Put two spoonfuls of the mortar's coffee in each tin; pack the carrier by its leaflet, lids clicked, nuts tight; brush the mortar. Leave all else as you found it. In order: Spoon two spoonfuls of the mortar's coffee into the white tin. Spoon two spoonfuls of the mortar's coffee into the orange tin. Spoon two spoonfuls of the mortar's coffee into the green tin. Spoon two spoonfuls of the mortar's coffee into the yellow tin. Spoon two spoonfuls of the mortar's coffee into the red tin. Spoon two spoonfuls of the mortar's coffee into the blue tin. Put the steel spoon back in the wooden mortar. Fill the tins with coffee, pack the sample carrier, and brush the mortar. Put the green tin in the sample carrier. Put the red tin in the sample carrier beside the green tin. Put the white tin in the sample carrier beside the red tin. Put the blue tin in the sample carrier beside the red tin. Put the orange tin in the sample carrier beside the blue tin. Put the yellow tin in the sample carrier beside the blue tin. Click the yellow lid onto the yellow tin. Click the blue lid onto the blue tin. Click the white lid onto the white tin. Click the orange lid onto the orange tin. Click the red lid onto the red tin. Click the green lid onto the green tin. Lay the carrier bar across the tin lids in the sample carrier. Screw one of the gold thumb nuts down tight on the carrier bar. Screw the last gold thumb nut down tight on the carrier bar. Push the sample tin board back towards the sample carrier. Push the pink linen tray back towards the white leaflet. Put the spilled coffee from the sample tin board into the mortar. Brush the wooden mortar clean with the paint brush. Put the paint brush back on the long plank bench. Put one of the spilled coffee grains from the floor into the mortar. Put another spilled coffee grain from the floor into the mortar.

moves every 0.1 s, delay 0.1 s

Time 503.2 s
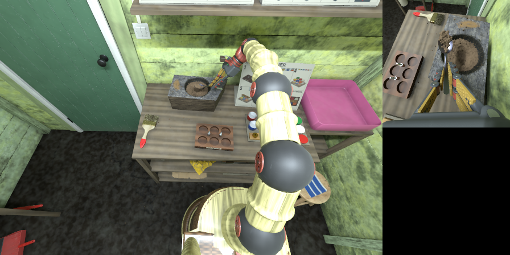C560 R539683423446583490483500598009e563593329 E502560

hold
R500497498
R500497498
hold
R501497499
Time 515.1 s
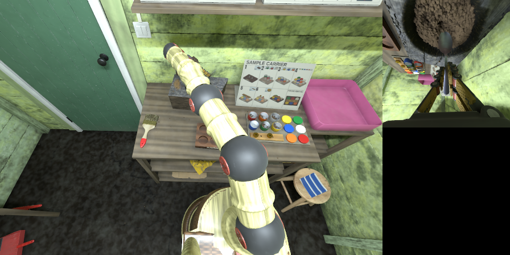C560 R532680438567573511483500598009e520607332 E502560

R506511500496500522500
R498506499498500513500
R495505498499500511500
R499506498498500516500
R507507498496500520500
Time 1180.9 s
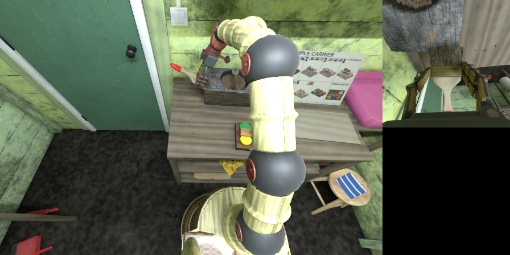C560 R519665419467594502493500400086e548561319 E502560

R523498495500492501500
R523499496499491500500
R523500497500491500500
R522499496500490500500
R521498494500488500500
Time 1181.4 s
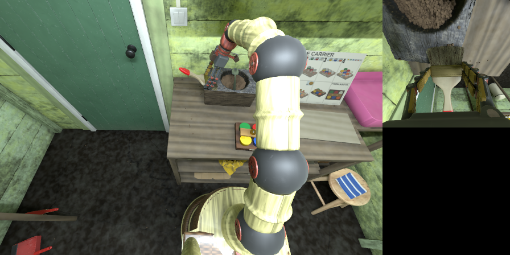C560 R531665418467594497510500400086e553562321 E502560

R520498494500485500500
R519499494500483500500
R519499494500483500500
R517496494500485500500
R514491494500487500500
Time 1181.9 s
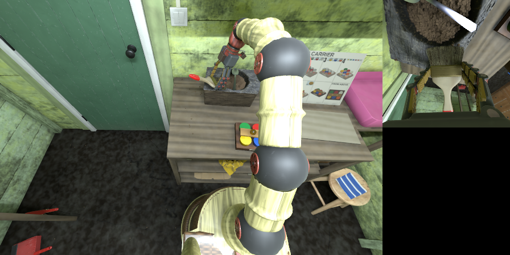C560 R541665415470595488539500408086e556565324 E502560

R507483496500493500500
R501478497500498500500
R499484497
R500493498
hold
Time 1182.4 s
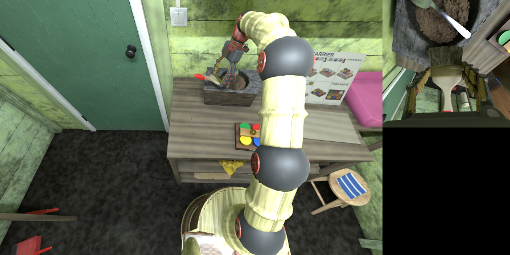C560 R543658414471595485547500412086e556563322 E502560

hold
hold
hold
hold
R502498499
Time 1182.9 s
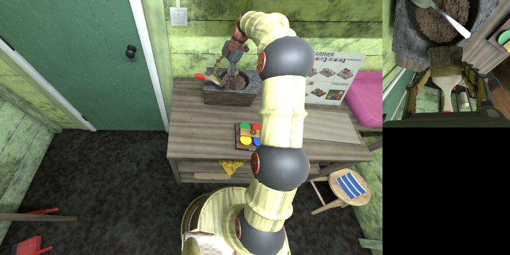C560 R543658414471595485547500412086e557563322 E502560

hold
hold
hold
R499498502500495500500
R497498506501489500500
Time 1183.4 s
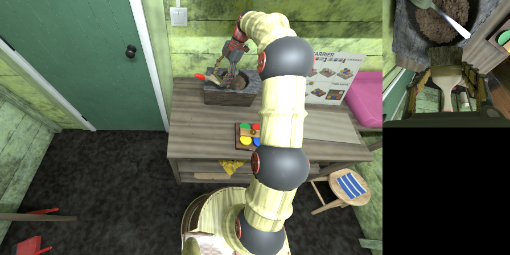C560 R543658414471595485548500412086e556564323 E502560

R494498513502480499500
R492498518503473498500
R491498521504469497500
R491499522504468497500
R491499520504469498500
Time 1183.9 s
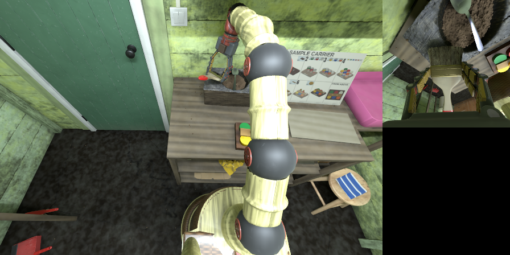C560 R539658423484596478582501443086e550578335 E502560

R493501518504472498500
R496509511503482499500
R499517503501493500500
R501518499
R501514496
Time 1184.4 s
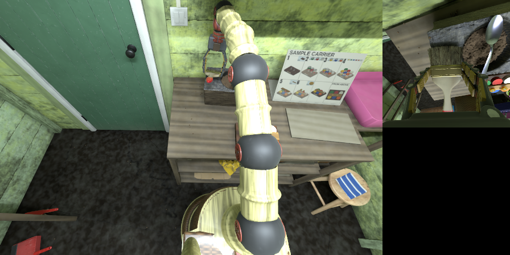C560 R537664430494597478597500474086e547587340 E502560

R498507487500500500500
R495501477
R493498469
R493498466500500500500
R494498466
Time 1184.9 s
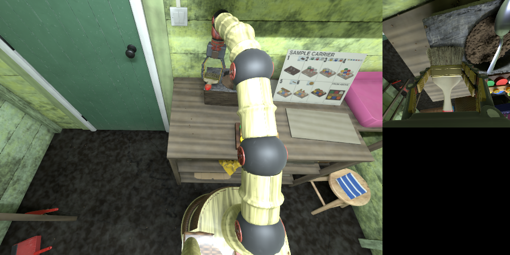C560 R534667422494597478597500474086e545577333 E502560

R494498468
R493498470
R494498475
R500498495
R506498516
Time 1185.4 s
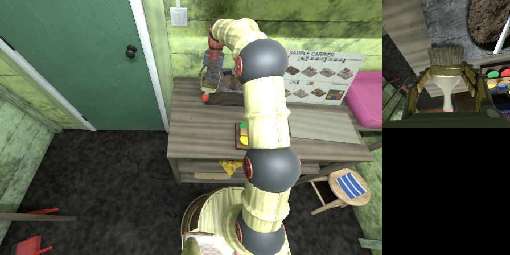C560 R530667407494598479597500475086e544564323 E502560

R509500528
R510500531
R509498531
R509498530
R509499528
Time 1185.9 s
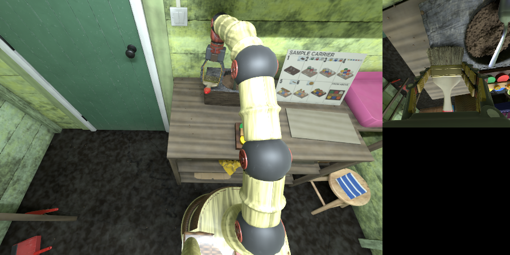C560 R534667422494597478597500475086e545579335 E502560

R508499523
R503499504
R497498482
R493496468
R493496465
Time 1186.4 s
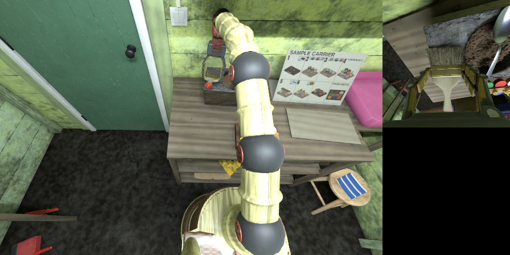C560 R535668425494597478597500475086e546581335 E502560

R493498467
R493499469
R494499471
R495498475
R500498494
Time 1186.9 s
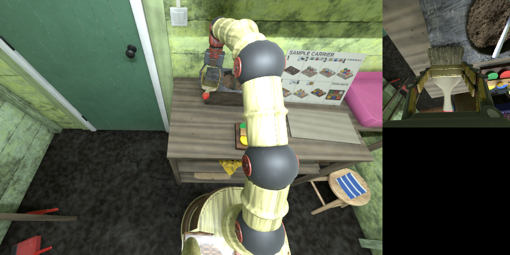C560 R531667409494598479597500475086e544566323 E502560

R505498515
R509500529
R510500533
R509499531
R509498529
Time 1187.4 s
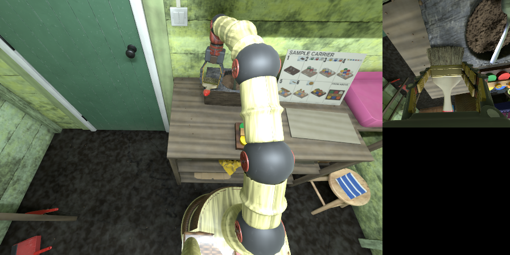C560 R534667418494597477597500475086e545576332 E502560

R509498528
R508497525
R507494522
R504491515
R496482506504502499500
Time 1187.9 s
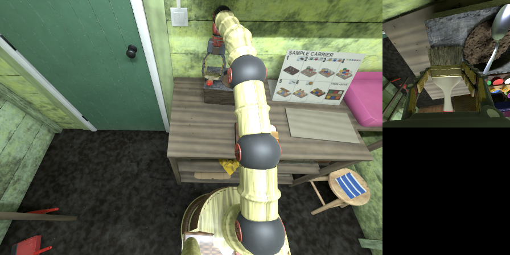C560 R537665431494597477597500475086e546589343 E502560

R485470499506500499500
R467469500511499497500
R454478505514500496500
R450486508515500496500
R456490509514500497500
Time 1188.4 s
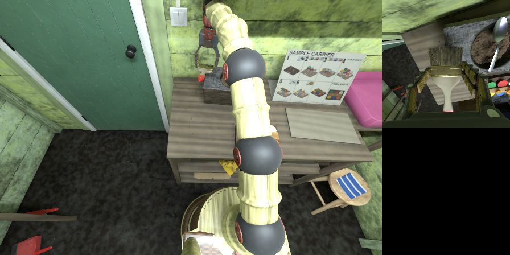C560 R521654434499600495597500475086e536576332 E502560

R469490506510500498500
R482492503506500499500
R493495501503500500500
hold
hold
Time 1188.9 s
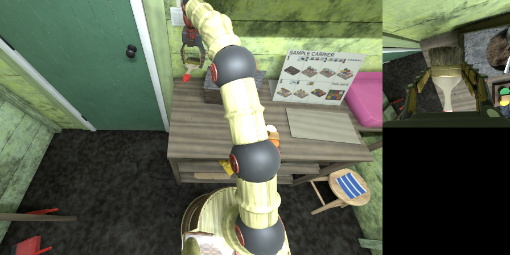C560 R508651437502600508597500475086e531572328 E502560

hold
R501498498
R500500494
R498504489501499500500
R494511479502498500500
